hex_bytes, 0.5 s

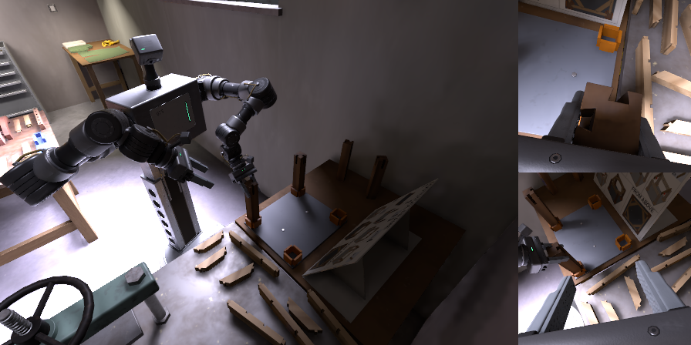R -178 486 592, 63 73 25, 36 0 -93, 70. L -58 771 820, 43 74 -51, -76 0 -65, 44. Base. Camera 1801, -3 63 78, 100 4 0

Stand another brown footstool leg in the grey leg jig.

8008008008008008005D87E880681F800800800B14800800800
